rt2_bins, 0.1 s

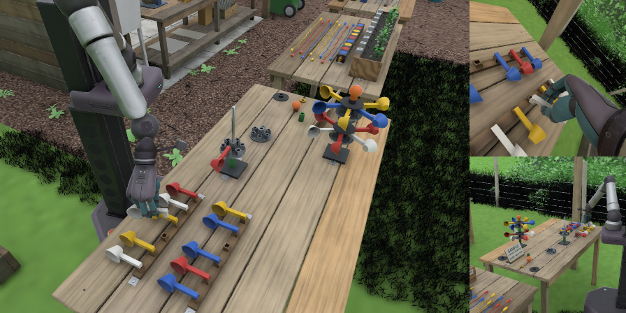R 355 -442 113, 7 0 -100, 13 -99 1, 7, tips 15 35 124, 23 57 125, 5 56 125, -10 42 56, -22 42 51. Base. Camera 689 -953 827, -15 73 -66, 97 22 2

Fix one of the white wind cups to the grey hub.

0 130 133 131 128 128 143 255 128 128 128 128 128 128 128 128 128 128 128 128 128 128 128 128 128 128
